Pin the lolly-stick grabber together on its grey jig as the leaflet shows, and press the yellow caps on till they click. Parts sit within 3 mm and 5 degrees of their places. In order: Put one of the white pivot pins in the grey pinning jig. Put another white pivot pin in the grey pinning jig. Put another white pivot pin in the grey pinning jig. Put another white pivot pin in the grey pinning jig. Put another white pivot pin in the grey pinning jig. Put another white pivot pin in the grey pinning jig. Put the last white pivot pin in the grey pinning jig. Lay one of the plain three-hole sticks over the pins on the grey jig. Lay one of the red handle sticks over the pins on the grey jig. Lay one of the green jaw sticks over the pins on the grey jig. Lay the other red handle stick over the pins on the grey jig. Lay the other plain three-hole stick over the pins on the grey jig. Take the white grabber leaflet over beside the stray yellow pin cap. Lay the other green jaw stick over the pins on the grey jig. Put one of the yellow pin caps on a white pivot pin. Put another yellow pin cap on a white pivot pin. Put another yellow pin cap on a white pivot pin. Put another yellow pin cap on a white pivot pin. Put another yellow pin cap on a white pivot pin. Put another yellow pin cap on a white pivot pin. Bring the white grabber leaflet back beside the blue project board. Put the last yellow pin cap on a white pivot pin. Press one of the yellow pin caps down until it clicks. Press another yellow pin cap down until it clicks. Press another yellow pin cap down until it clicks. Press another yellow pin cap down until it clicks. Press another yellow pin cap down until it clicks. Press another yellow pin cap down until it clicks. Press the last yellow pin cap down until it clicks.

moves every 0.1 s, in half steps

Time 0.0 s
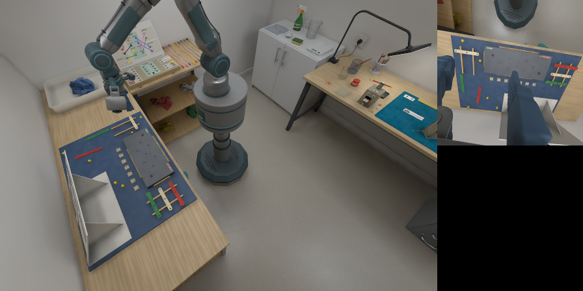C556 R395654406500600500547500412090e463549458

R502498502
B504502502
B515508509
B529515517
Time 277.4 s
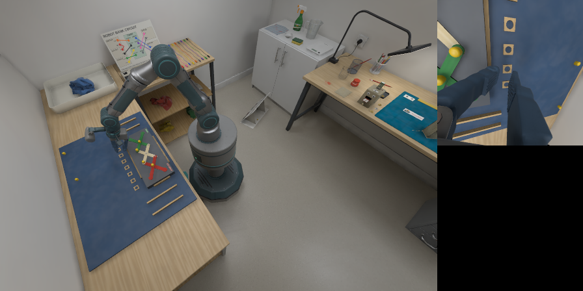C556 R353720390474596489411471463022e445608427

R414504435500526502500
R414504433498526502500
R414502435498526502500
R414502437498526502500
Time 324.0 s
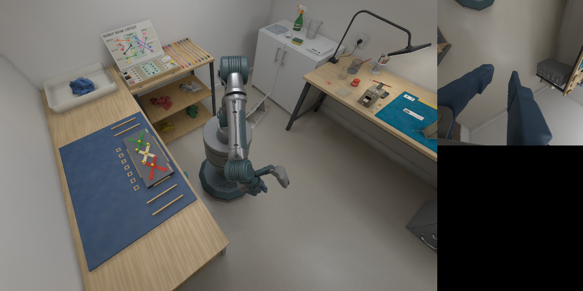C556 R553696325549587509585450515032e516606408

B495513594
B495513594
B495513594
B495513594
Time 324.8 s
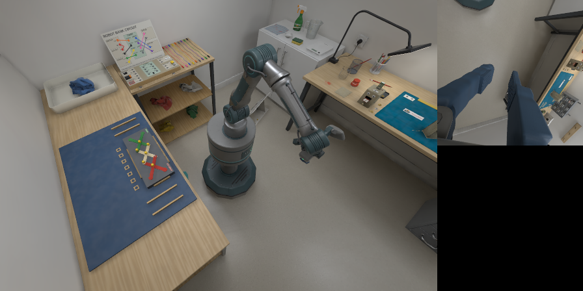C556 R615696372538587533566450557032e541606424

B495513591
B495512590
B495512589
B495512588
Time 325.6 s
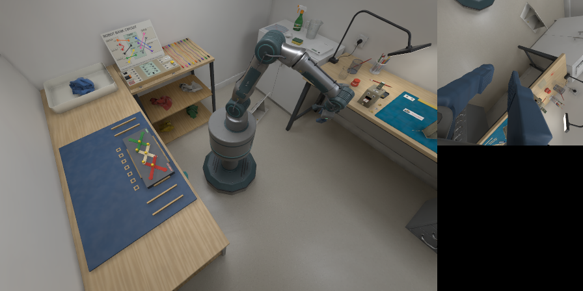C556 R644696435519587546533450580032e554606449

B496511579
B496511576
B496510573
B496510570
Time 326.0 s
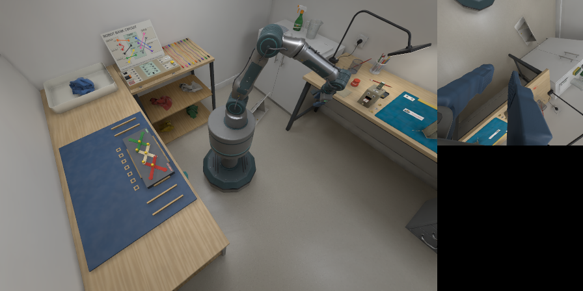C556 R646696471507587549512450586032e556606461

B497509568
B497509565
B497508562
B497508559
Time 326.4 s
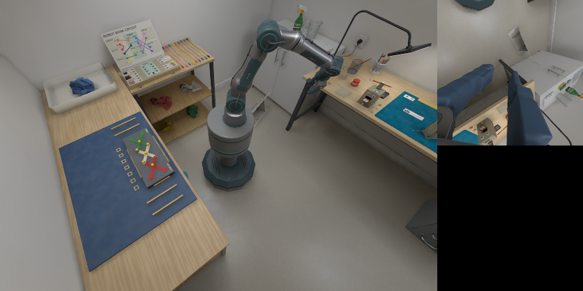C556 R642696499498587550496450587032e555606472

B497508556
B497507552
B498507549
B498506545
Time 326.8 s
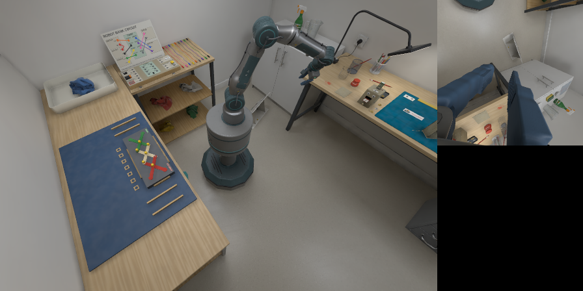C556 R634696520490587549483450585032e553606480

B498506542
B498505538
B498505534
B499504530
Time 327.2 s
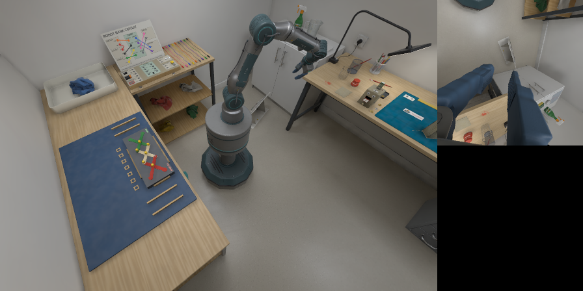C556 R627696534485587547474450583032e550606486

B499504527
B499503523
B499503519
B499502514
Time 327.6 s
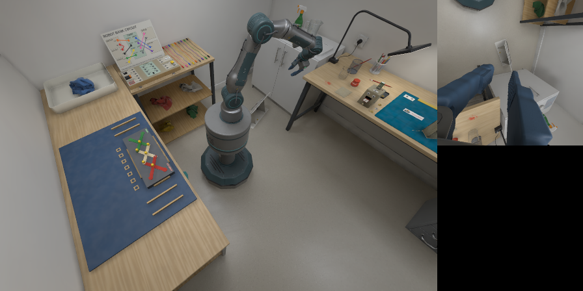C556 R622696543482587546468450581032e548606490

B500501510
B500501506
B501501504
B507500508
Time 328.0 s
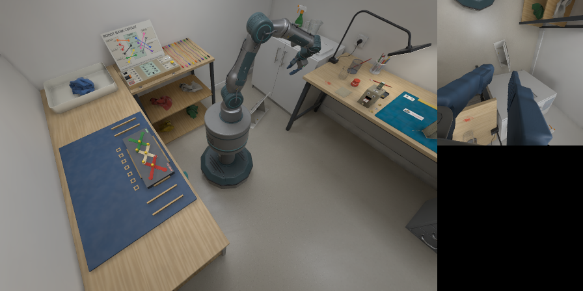C556 R620696546481587546466450580032e548606491

B518500518
B531500531
B543501543
B553502553
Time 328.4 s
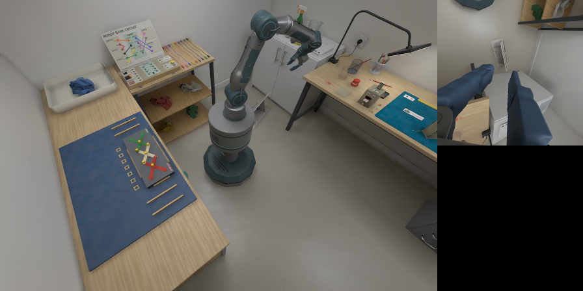C556 R624696560477587545460450577032e556606500

B561503561
B566504566
B569504569
B569504569
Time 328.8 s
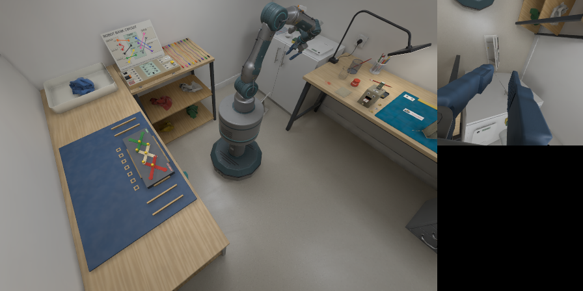C556 R628696596469587539447450569032e572606524

B566504566
B560504561
B553503553
B543501544
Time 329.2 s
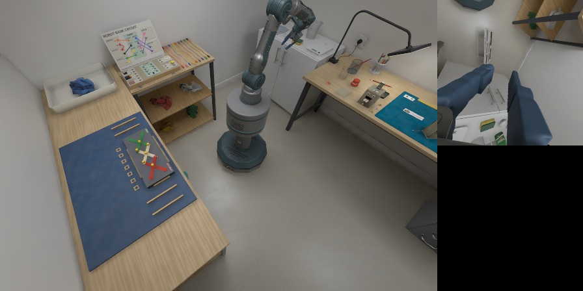C556 R625696627464587534437450559032e582606549

B532501532
B519500519
hold
hold
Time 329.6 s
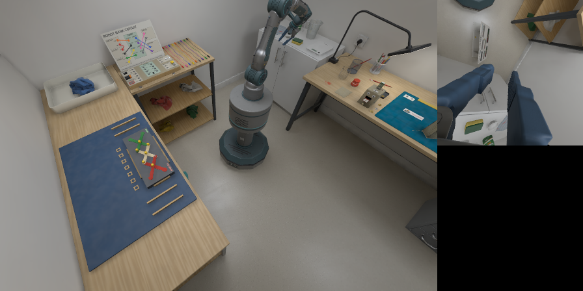C556 R622696642461587531432450554032e585605559

hold
hold
hold
hold
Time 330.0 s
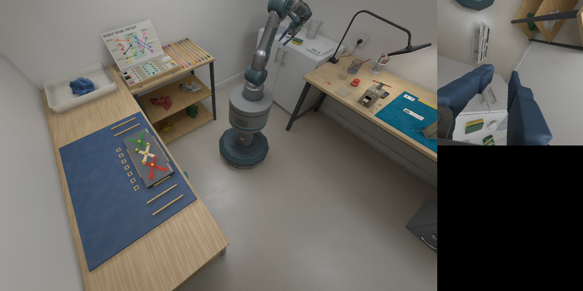C556 R622696642461587531432450554032e585606559

hold
R496506501
R494518503
R491538507
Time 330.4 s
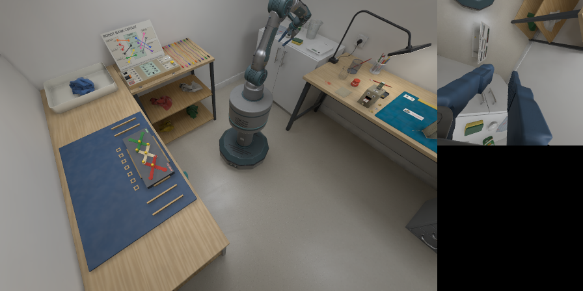C556 R622699642461587531432450554032e585606559

R489556510500498500500
R486578514
R484594516500498500500
R480604519
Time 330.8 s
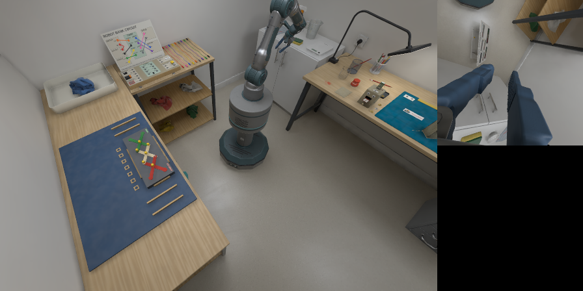C556 R619716645460587530432450553032e590609565

R480606519502498500500
R480606519
R480606519500498498500
R480608519500498498500
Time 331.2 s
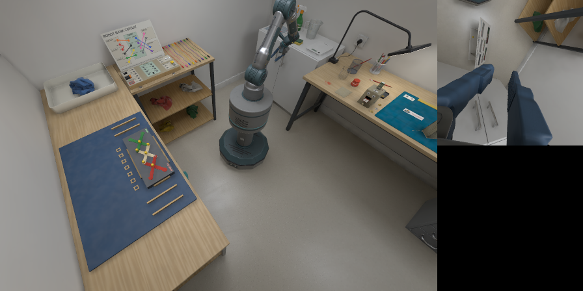C556 R615739650460587529431450552032e597615577

R480608519
R482608519502498500500
R484606516
R486608514500498500500
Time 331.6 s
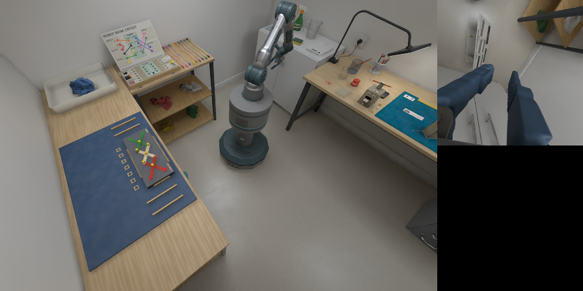C556 R612761654459586529430450551032e605626590

R488608512500498498500
R491608509
R495608507
R497610505502500500500
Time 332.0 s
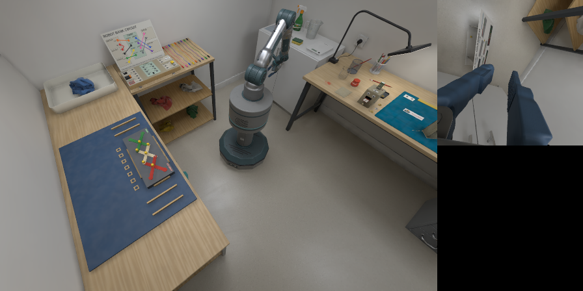C556 R611784656459587528429450550032e612641602

R498610502
R502610500
R504610497
R505610495
